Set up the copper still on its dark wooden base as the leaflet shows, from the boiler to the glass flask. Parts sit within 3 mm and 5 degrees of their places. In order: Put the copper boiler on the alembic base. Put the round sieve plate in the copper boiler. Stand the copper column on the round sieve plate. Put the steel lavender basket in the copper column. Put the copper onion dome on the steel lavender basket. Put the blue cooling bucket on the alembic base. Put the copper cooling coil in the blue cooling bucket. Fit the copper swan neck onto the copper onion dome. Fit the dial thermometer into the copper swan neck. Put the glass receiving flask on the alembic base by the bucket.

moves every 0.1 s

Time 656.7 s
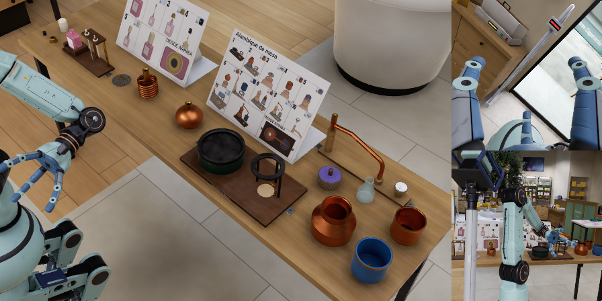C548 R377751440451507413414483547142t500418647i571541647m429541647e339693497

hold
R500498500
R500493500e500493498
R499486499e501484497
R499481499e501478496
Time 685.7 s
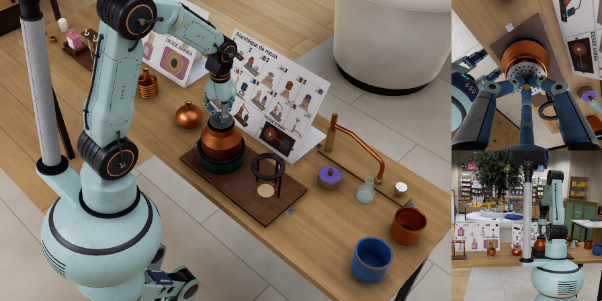C548 R495780536500600499597500474009t500487646i510506646m489506647e446660492

R500501500499500501500
R500502500499500502500
R500502501500500502500
R500502500500500502500
R500501500499500502500
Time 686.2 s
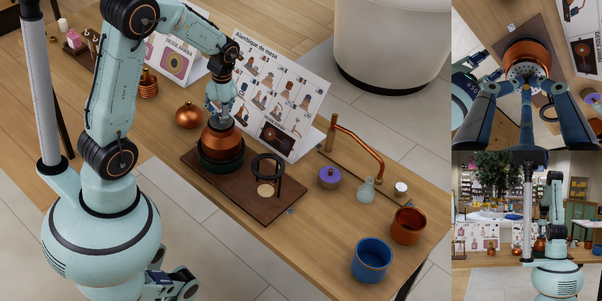C548 R495781536497600498597503474009t500487646i510506646m489506647e448661494

R500501500
R500502500500500502500
R500503500
R500504501
R500505501
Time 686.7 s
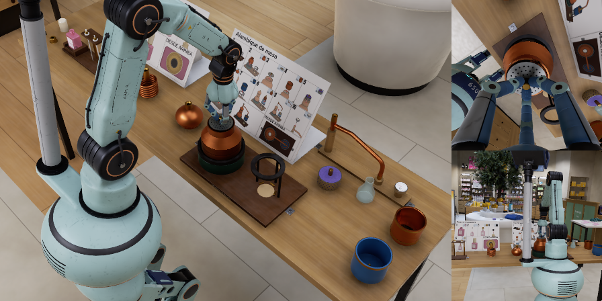C548 R495783536495600498596504474009t500487646i510506646m489506647e449662495

R500505500
R500505500
R500505500
R500505500
R500505500
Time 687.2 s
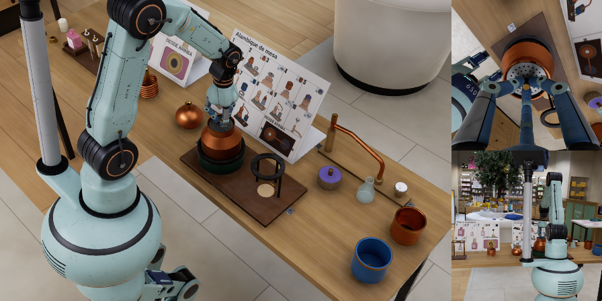C548 R495786536495600498596504474009t500487646i510506646m489506647e451662496

R499505500
R499505500
R500505499
R500505499
R500503500
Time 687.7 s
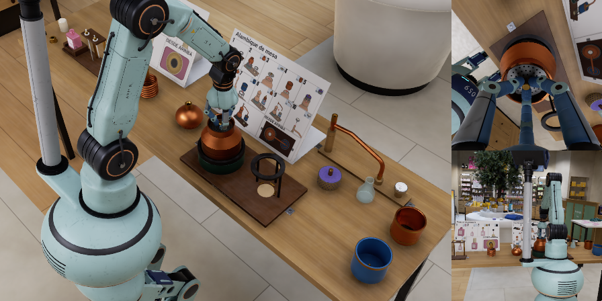C548 R495788536495600498596504474009t500487646i510506646m489506647e452663497

hold
R500500500t500509496i491494495m511492494
hold
hold
Rm511492493
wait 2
Rt500505498i495497498m505496497
Rt500501500i499500500m500500501
Rt500498500i502501500m498501500
Rt500496500i504502500m497502500
Rt500495499m496502499
Rt500497500i503502500
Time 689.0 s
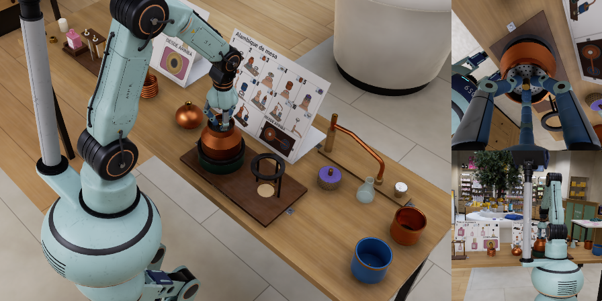C548 R495788536495600498596504474017t500483647i514508647m486508647e452663497

Rt500499500
Ri502501500m499501500
R500495500
R500486500
R500481500499500500500
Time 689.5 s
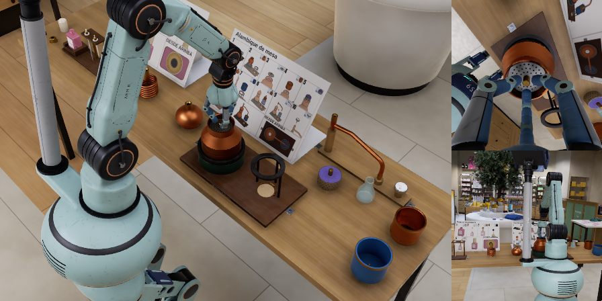C548 R495784536495600497596504474021t500482647i516509647m484509647e450662496

R500480500
R500485501
R500493500
hold
R501500500
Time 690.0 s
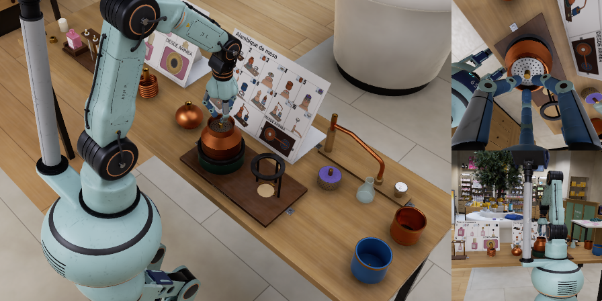C548 R495779536495600497596504474021t500482647i516509647m484509647e448661494

hold
R506500497502503500500t500488500i510506500m490506500
R515499491505508499500t500476500i520512500m480512500
R526498484509515498500t500467500i529517500m471517500
R535498479512521497500t500464500i533519500m467519500
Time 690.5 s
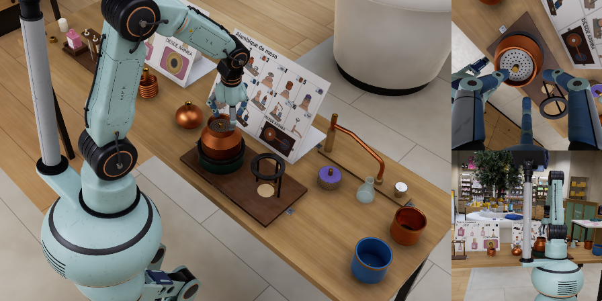C548 R504779532497600507591506459075t500453647i539522647m461522648e448660492

R541498476513524497500t500473499i525515499m475515499
R543498474513525497500t500485499
R544499473513526496500
R545501473512526497500
R548503472511527498500
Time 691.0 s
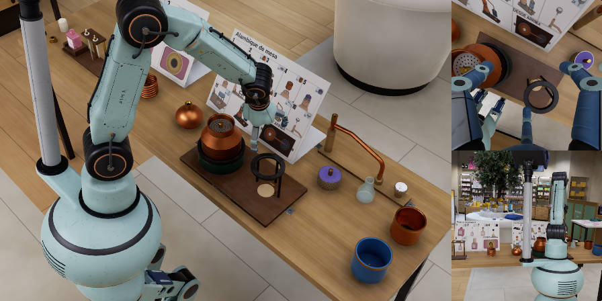C548 R525778519509596528566515426119t500432647i558534646m442534646e455662487

R548505473510528499500i501500500m499500500
R548507473509528499500
R549510472508528500500
R549511473508527502500
R550511473508528502500
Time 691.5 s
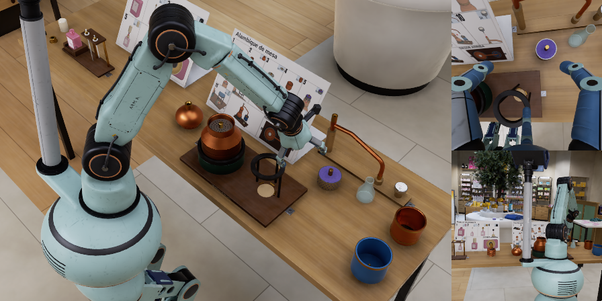C548 R555783503526590535515532406120t500432647i559534646m441534646e471668483

R550511473507528502500
R549511473506527502500
R549511474506527502500
R550511474507527501500
R550511475506527501500
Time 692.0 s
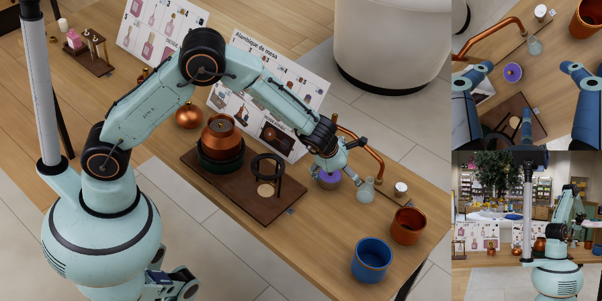C548 R583789487539587529466543416120t500432647i559534646m441534646e487680478

R550511475506527502500
R550511475506527502500
R550511474506527502500
R550512475507526501500
R550514475508526500500
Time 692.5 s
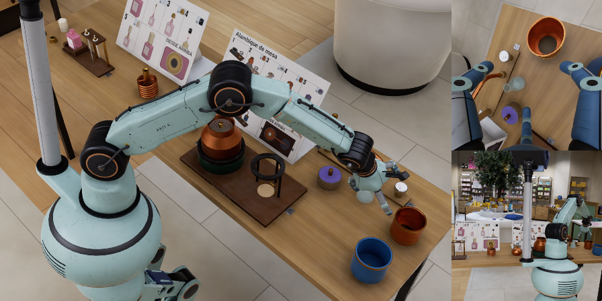C548 R610795472546587518429549449120t500432647i559534646m441534646e503698472

R548515476508525499500
R545515478508523497500
R537514482507519496500
R527511487506514497500
R517507493504509498500
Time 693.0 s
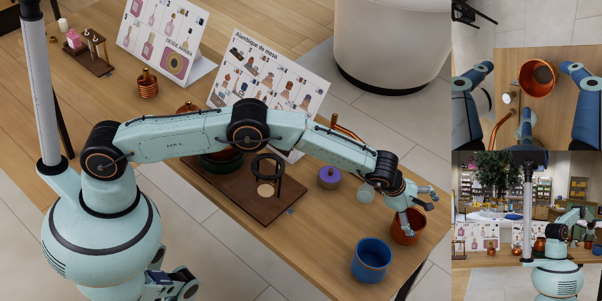C548 R629802461554584512419555481120t500432647i559534646m441534646e513721465

hold
hold
hold
hold
hold
R502507501500500499500
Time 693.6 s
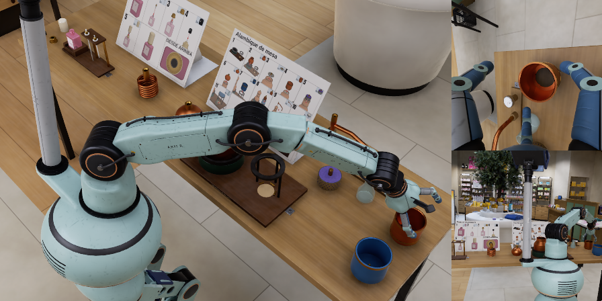C548 R631802461555583511419556485120t500432647i559534646m441534646e514723465

R502515502500500498500
R502520501
R501522501
R500523500
R500522500
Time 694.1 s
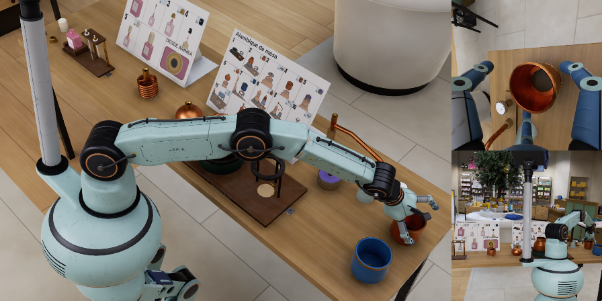C548 R631811461556582511419557485120t500432647i559534646m441534646e515729465

R500520500
R500516500
R500509500
hold
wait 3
Rt500506500i495497500m505497500
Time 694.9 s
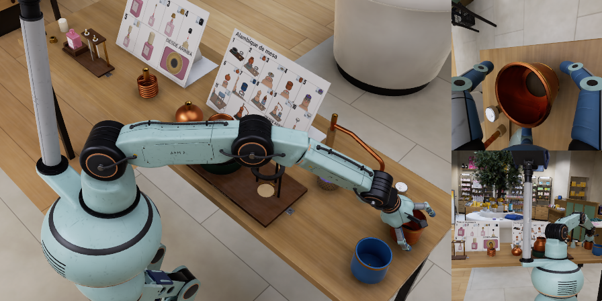C548 R631819461556582511420557485120t500432647i559534646m441534646e516734465

hold
Ri495497500m505497500
Ri495497500m505497500
Rt500501500i495497500m505497500
Rt500502500i495497500m505497500
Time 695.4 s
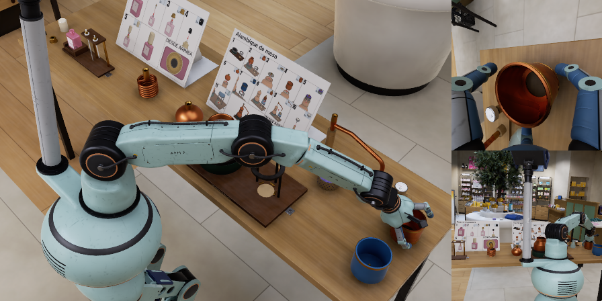C548 R631819461556582511420557485106t500438647i552530646m448530646e516734465

Rt500503500i495497500m505497500
Rt500504500i495497500m505497500
Rt500504500i495497500m505497500
Rt500504500i499500500m500500501
Rt500504500
Rt500504500
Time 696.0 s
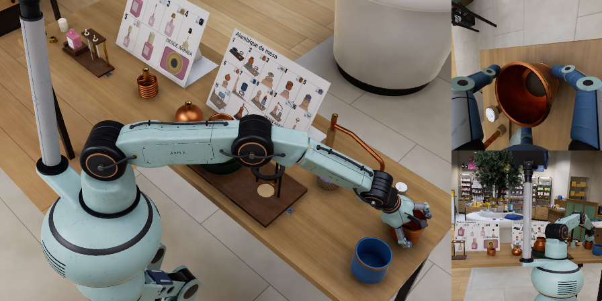C548 R631819461556582511420557485095t500445646i547528646m451528647e516734465

Rt500503500i494497500m506497499
Rt500509500i485491499m515492498
Rt500516499i477487497m523487497
Rt500517498i476487496m524487496
R499496501
R496490502
R490482506499497500500t500514499i476487496
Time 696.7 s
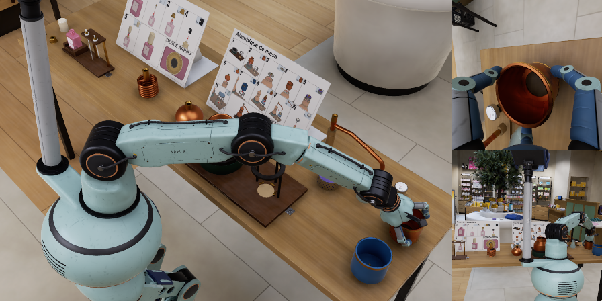C548 R631819461556582511419557485089t500448646i546526646m454527646e516731465

R479476511499493501500
R469471517499490502500
R462468520499489502500
R458466523499487503500i475489496m524487496
R457467524499486503500
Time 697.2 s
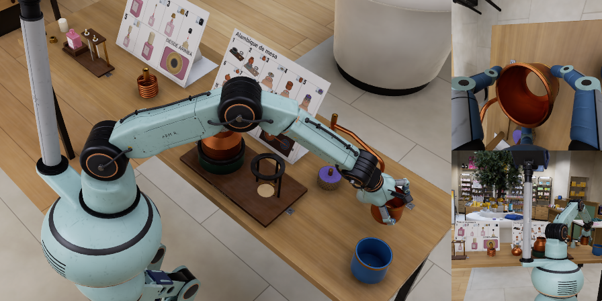C548 R616804470553583518422556471089t500448646i546526646m454527646e507705470

R456469524499486503500
R454471524500486503500
R453474525500485503500
R452477527499484502500
R452480527499485502500
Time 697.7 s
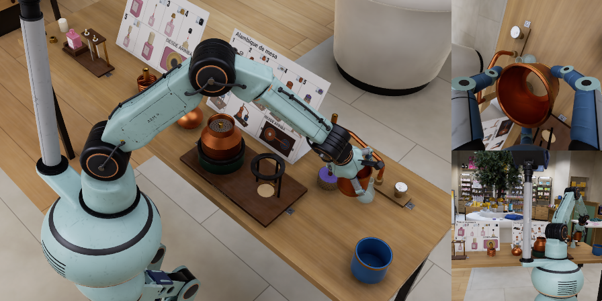C548 R589788485543585531432552449089t500448646i545526646m453527647e491684475

R451482527500484502500
R451484527500484501500
R450486529501484501500
R451486530500483501500i475489496m525488496
R453486531500483501500
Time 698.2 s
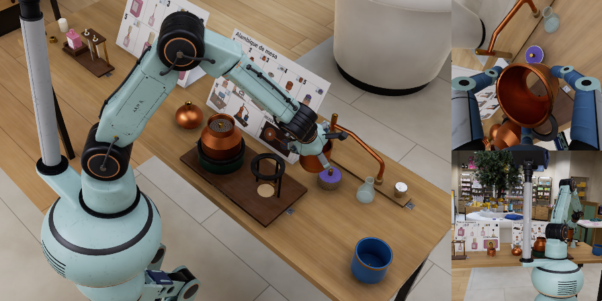C548 R562779501532585541450552431089t500448646i545526646m453527647e474670480

R454486532500484501500
R453486534500484501500
R455485535500484501500
R455485537500484501500
R456486537500484501500i474490495m525489496
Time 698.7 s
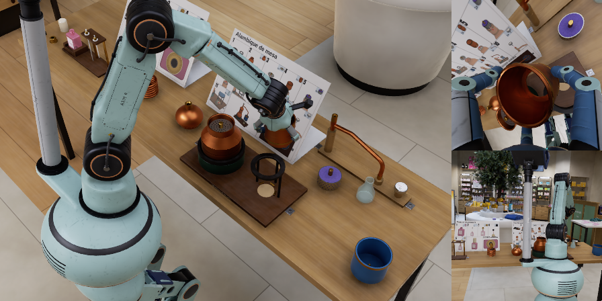C548 R537771520518586548472551419089t500449646i545527646m453527647e457662485

R456487535501484501500
R453491532501484501500
R449495528500484501500
R448500521500484501500
R450506513500486501500
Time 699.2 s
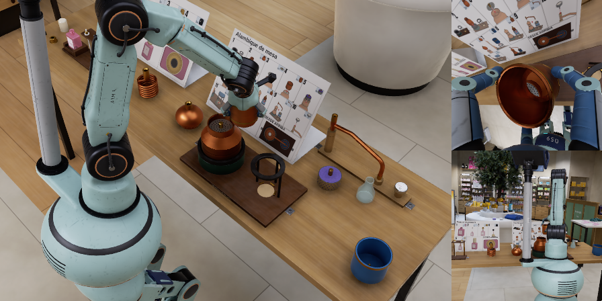C548 R510768536504586551496551414089t500449646i545527646m453527647e443658485

R456508507500488501500
R468507503501492501500
R481505501501495501500
Rt500512499m526490496
R499500500
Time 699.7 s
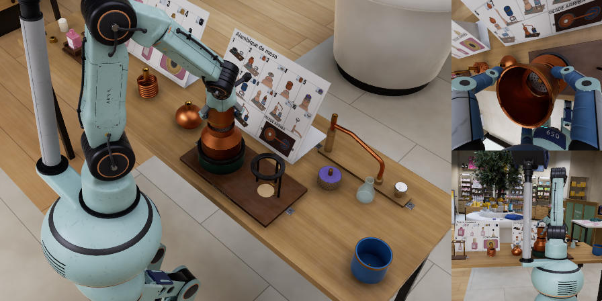C548 R495771538496585552507552415089t500449646i545527646m453528647e438657483

hold
Ri475490496
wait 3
R500500500
R500501500501500500500
R500503500
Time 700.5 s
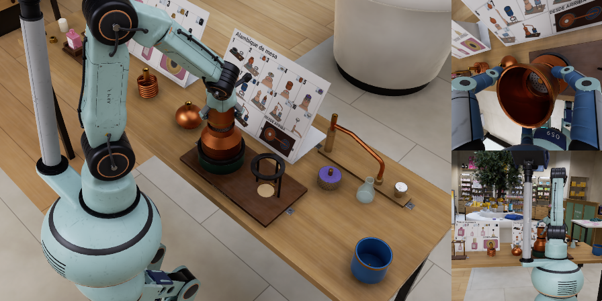C548 R495771538496585553507553415089t500449646i545528646m453528647e439657484

R500503500502500501500
R500503500t500511499i474491495m526490496
R500503499502500500500
R500504499
R500504500
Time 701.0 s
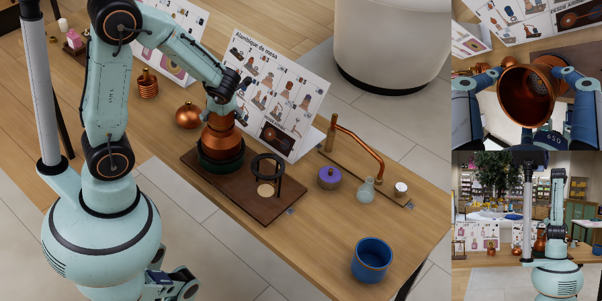C548 R495774538495583555506555417089t500450646i545528646m453528647e441657484

R500505500
R500505500
R500505500
R500505500
R500504500
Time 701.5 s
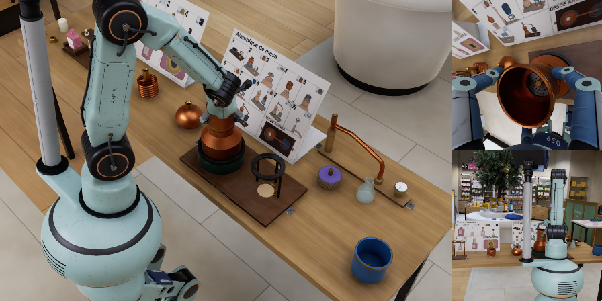C548 R495777538495583555506555417089t500450646i545528646m453528647e443658485

R500504500
R499504500
Rt500510500m527491496
R500499500
hold
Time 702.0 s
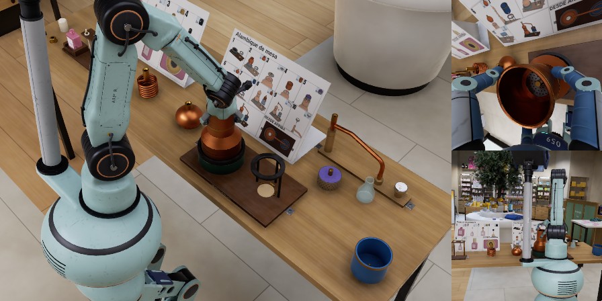C548 R495777538495583555506555417089t500450647i545528646m453528647e444658486

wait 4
Rt500505500i487496499m514495499
Rt500501500i500500501m500500501
Rt500498500i502501500m498501500
R499501500t500496500i503502500m497502500
Rt500488500i508504500m492505500
R500500500t500487500i510505500m491504500
Rt500491500i507503500m496501500
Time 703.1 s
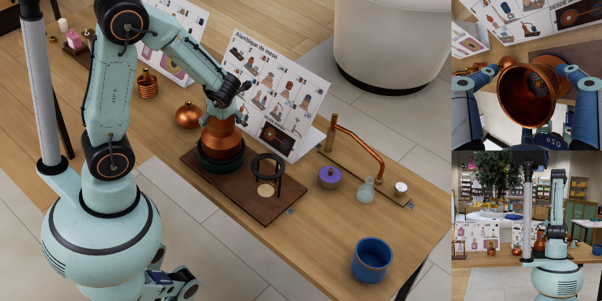C548 R495777538495583555506555417109t500438647i554532647m445533647e444658486

Rt500497500i502500500
hold
hold
R500495500
R500486499
R500477499
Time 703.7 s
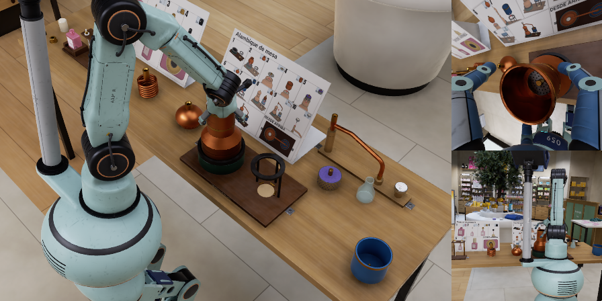C548 R495775538495583555506555417113t500436647i556533647m445533647e442658485

R500471500
R500471500
R500476500
R500484500
hold
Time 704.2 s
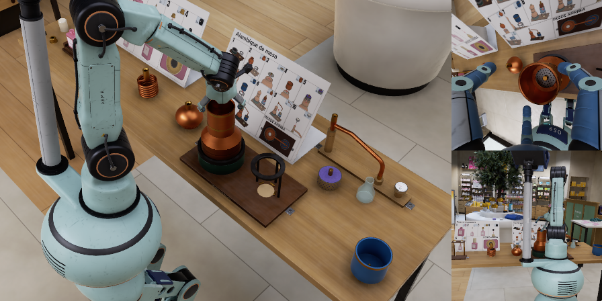C548 R495761537496583555506555417113t500436647i556533647m445532647e432656481

R501498500
hold
hold
R511495497499498499500t500513500i491494500m509494500
R525490493497495498500
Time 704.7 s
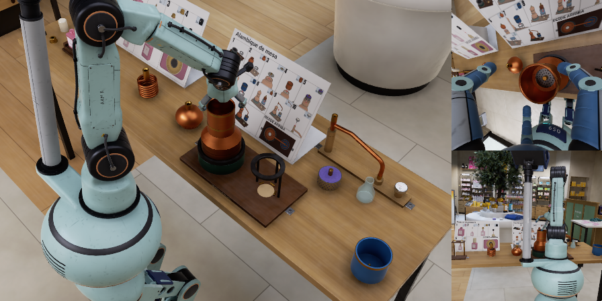C548 R497760537495584555508555417108t500439647i554531647m446531647e433656481

R539488489495492496500i491494500m509494500
R548490487494490494500i490495500m510495500
R552499485494489492500t500502500i490495500m510495500
R553509484496490491500t500504500i490495500m510494500
R550521485498491490500t500507500i490494500m510494500
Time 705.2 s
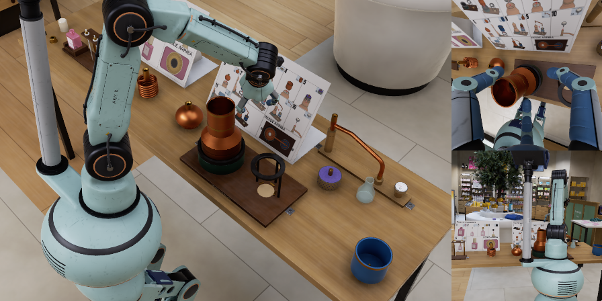C548 R522758529496589546529545416077t500450647i539523647m462522647e450660485

R545530487499491490500t500511500i489494500m511493500
R543535487498492491500t500512500i489494500m511493500
R543537488497493492500t500513499i489494499m510494499
R543537488495493493500t500513499i495497499m506497499
R543538488492493494500m502499500
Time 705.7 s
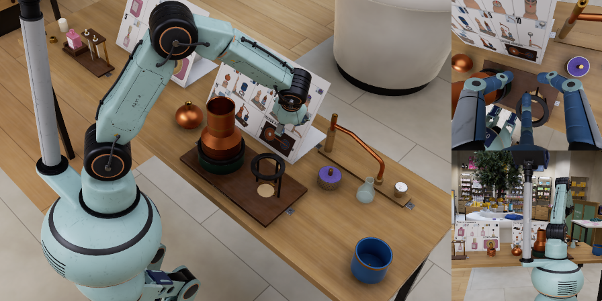C548 R546777522502591541548536420042t500468646i524514646m476513647e473671487

R542537489489493495500t500503499i494496498m507496498
R542537490487493496500t500503500i498498500m502499500
R543538490485494497500t500504499i496497499m505497498
R541538490485494498500t500510497i490494496m511494495
R538538491485494500500t500501500i499499500m501499500
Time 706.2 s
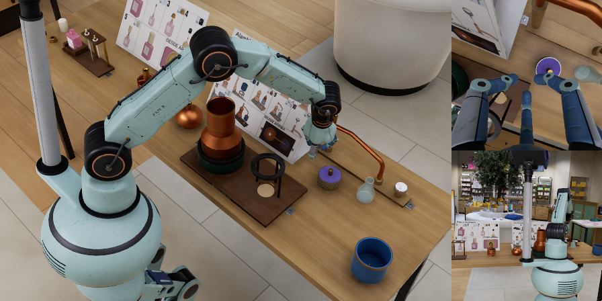C548 R569797515502598519560514421026t500477645i518510645m483510644e494690491

R533536493486495501500t500504499i494497498m505497498
R525529495489496501500t500496502i506504503m492504503
R516520497492497501500t500497502
R508510499
R502504500498500499500
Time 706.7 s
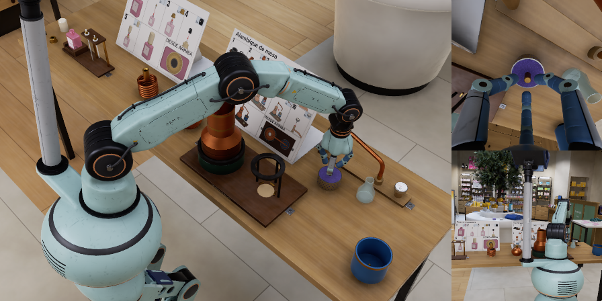C548 R581811511498600501565502424032t500475647i521512646m479512646e506709495

hold
hold
hold
R501505501
R501509501500500499500
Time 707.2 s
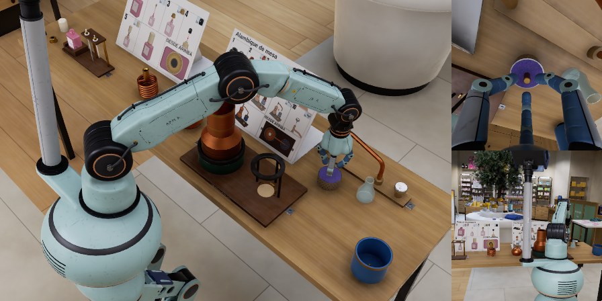C548 R581812511499600500565501424034t500475647i521512647m478512646e506709495

R501511500
R500510500
R500506500
hold
R500500500
hold
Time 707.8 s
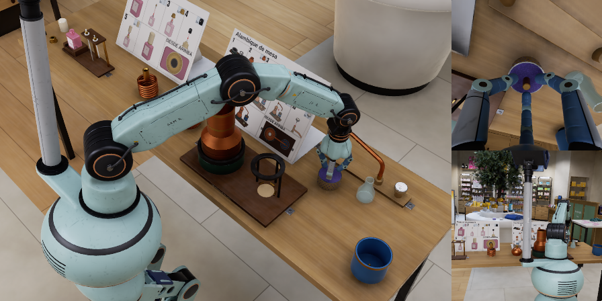C548 R581816511499600500565501424034t500475647i521512647m478512646e506711495

hold
Rt500505500i496498500m504498500
hold
Rt500505500i496497500
Rt500505500i496497500m504498500
Rt500505500i496497500m504498500
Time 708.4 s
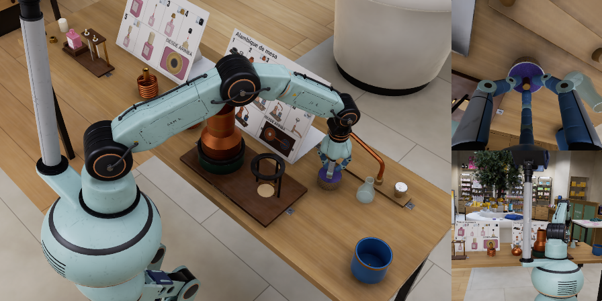C548 R581816511499600500565501424021t500482647i516509647m483509646e506711495

Rt500505500i495498500m504498500
Rt500505500i495498500m504498500
Rt500505500i495498500m504498500
Rt500506500i495497500m504498500
Rt500501500i499499500m501500500
Rt500507496i492495495m508495496
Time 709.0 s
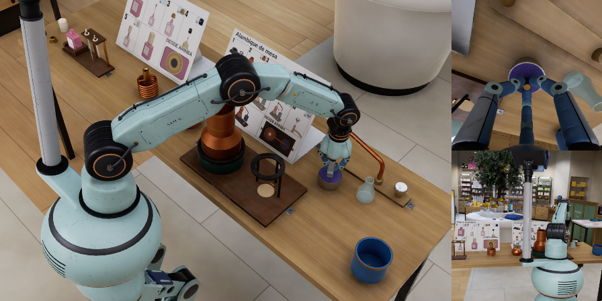C548 R581815511499600500565501424011t500488648i511507648m487508647e506711495

Rt500513492i484491489m515491490
Rt500517490i480488485m520488486
Ri481489487
R499495501t500515491
R497488501
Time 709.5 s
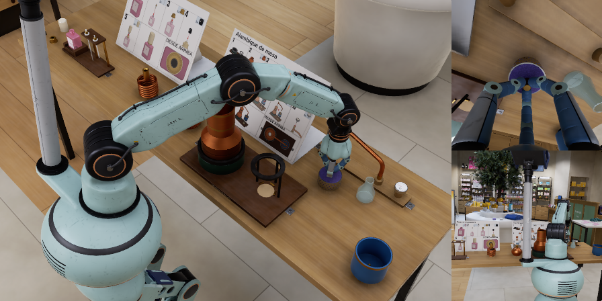C548 R581815512499600500565501424008t500489646i510506646m488507646e506711495

R491478503500498500500
R481470505500496500500
R472463508500495500500
R466457510500494500500
R463455511499492501500
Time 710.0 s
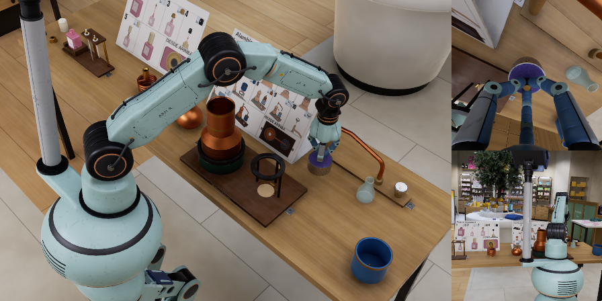C548 R570798515500600501571500429008t500489646i510506646m488507646e495693496

R461455511499492501500
R459456512500492501500
R457457512500492501500
R456459513500492501500
R455461514500491501500
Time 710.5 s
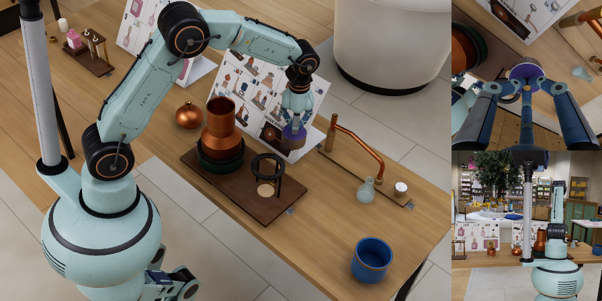C548 R548775521500600500581500441008t500489646i510506646m488507646e473673496

R455461515500491501500
R456462516500491501500
R456462518500491502500
R456462520500492502500
R456464520500492501500
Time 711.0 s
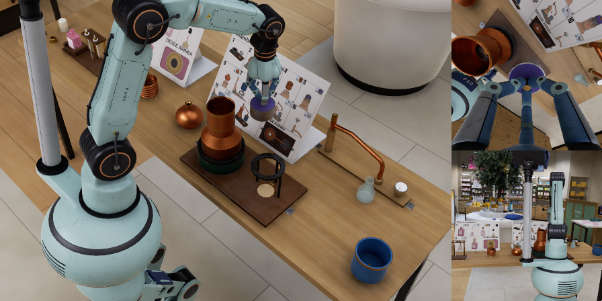C548 R524754531500600500589500455008t500489646i510506646m488507646e451661491

R455466520500491501500
R453479516500490501500
R452499509500491501500
R459513503500492501500
R472517499500495501500
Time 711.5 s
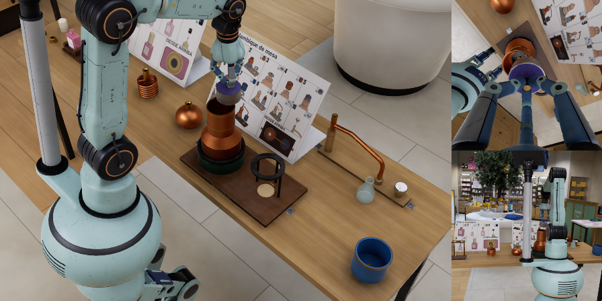C548 R501747537500600500595500469008t500489646i510506646m488507646e436657483

R486513498500498501500
R494507499500499501500
hold
hold
hold
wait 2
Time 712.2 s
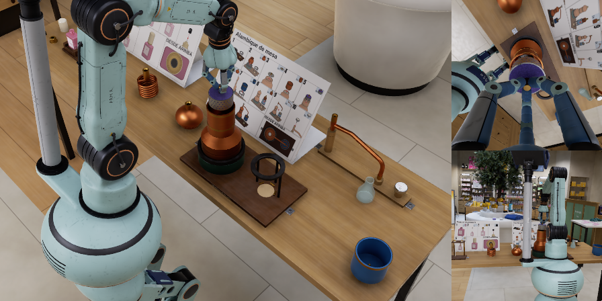C548 R495751537499600500596501473008t500489646i510506646m488507646e435656482

hold
R500502500
R499504500499500500500
R499506500
R499507500
R500508500
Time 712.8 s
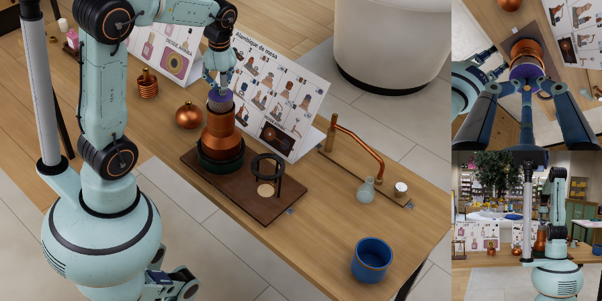C548 R495754537499600499596500473008t500489646i510506646m488507646e436656483

R500509500t500514492i481491487m520489486
R500509500
R500510500
R500512500
R500513500
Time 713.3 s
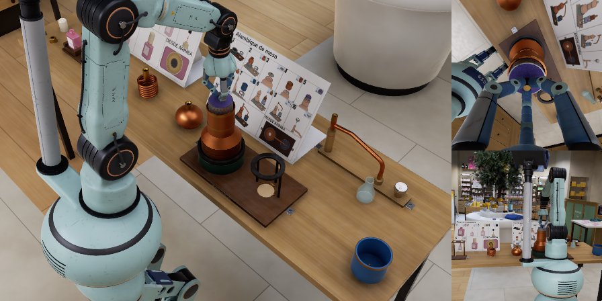C548 R495759537499600499596500473008t500489646i509506646m488507646e438657485

R500514500
R499515500
R499514500
R500513500
R500512500
